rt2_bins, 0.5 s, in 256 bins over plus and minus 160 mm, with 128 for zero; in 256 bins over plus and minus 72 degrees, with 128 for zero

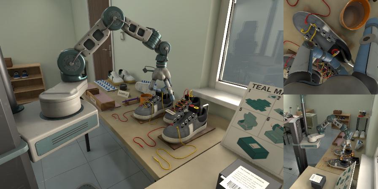R 562 -160 125, 0 0 -100, 88 -48 0, 0, tips 0 -7 128, 121 0 141, 0 9 128, -120 0 142. Base. Camera -229 -583 456, 77 54 -35, 58 -82 0

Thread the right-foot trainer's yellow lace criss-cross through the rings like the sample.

0 88 138 120 109 99 126 255 128 129 127 122 128 132 128 126 127 136 128 134 128 128 128
